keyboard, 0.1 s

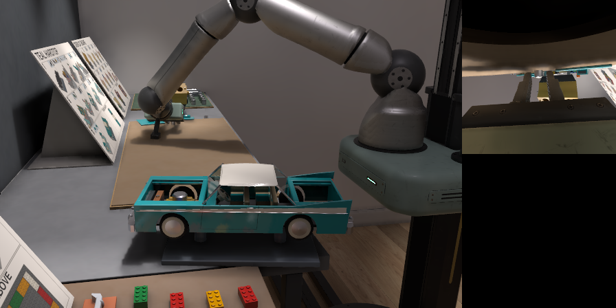R -186 299 1321, 11 44 89, -99 0 12, 25. Base. Camera 323, 0 30 95, 100 0 0

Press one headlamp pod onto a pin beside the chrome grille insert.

-
